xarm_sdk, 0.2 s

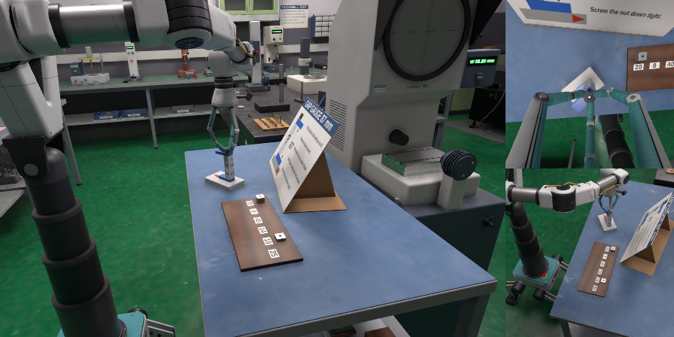R 502 169 142, 0 0 -100, -53 -85 0, 16, tips 0 -15 199, 12 8 199, -12 9 199. Base. Camera 422 -883 498, 14 91 -38, 99 -17 -3
arm.set_servo_cartesian([501.7, 169.2, 141.6, 179.9, 0.0, -31.7])
arm.set_gripper_position(80)
arm.move_thumb(0.0, -14.9, 198.6)
arm.move_index(12.1, 7.6, 199.1)
arm.move_middle(-11.9, 8.6, 199.0)
base.move(0.0, 0.0, 0.0)

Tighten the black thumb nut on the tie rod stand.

arm.set_servo_cartesian([501.9, 171.2, 141.7, 179.9, 0.1, -61.7])
arm.set_gripper_position(8)
arm.move_thumb(0.0, 5.6, 191.0)
arm.move_index(-12.7, -8.8, 187.2)
arm.move_middle(10.1, -11.4, 188.0)
